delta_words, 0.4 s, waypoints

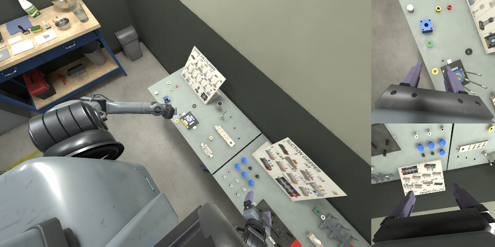R 342 671 -172, 57 71 42, -60 0 80, 94. L -111 870 396, -3 89 45, 100 0 8, 56. Base. Head 53 71. Camera 1065, 0 95 32, 100 0 0

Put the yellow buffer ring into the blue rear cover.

R right 0 tipleft 1 L right 11 down 34 near 5 tipaway 10 cw 23 tipright 2 B500500500
